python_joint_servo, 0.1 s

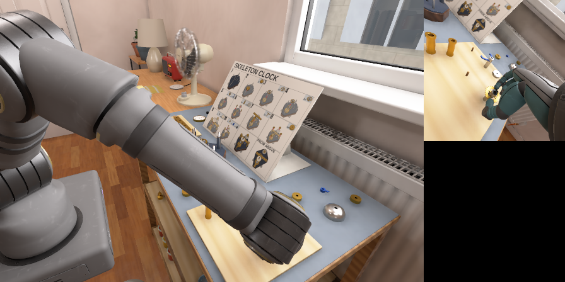R joints 58 36 16 93 38 47 -84, 458 -252 34, -4 15 -99, 97 26 0, 15, tips 14 19 90, 14 57 92, 5 37 58. Torso joints 449. Base. Camera 220 -437 428, 42 76 -50, 88 -48 1
arm.servo_j([1.019, 0.636, 0.275, 1.622, 0.669, 0.815, -1.471])
arm.gripper.move(0.015)
arm.move_thumb(0.014, 0.019, 0.090)
arm.move_index(0.014, 0.057, 0.092)
arm.move_middle(0.005, 0.037, 0.058)
torso.move(0.449)
base.move(0.000, 0.000, 0.000)

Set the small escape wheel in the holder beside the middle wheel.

arm.servo_j([1.019, 0.627, 0.274, 1.622, 0.667, 0.823, -1.465])
arm.gripper.move(0.013)
arm.move_thumb(0.014, 0.020, 0.090)
arm.move_index(0.014, 0.055, 0.091)
arm.move_middle(0.005, 0.037, 0.057)
